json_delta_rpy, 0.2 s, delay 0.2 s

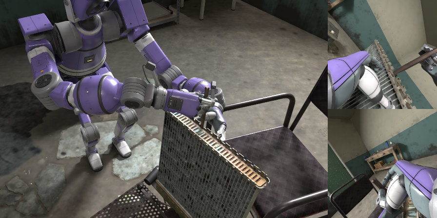R 728 148 949, -6 91 -41, 97 14 18, 1, tips 18 34 106, 19 55 107, 6 45 63, -10 43 55. L 733 128 821, 15 -98 10, -99 -15 0, 94, tips 15 10 123, 21 -99 125, 4 -99 125, -12 -100 121. Camera 1203 -295 1495, -63 38 -68, 52 85 -1

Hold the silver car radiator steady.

{"right": {"position": {"x": -4.3, "y": 0.1, "z": -0.9}, "rotation": {"roll": -0.5, "pitch": -1.6, "yaw": 0.5}, "grip": 0.00}, "left": {"grip": 0.81, "thumb": {"thumb_x": -0.1, "thumb_y": -1.2, "thumb_z": 0.2}}}
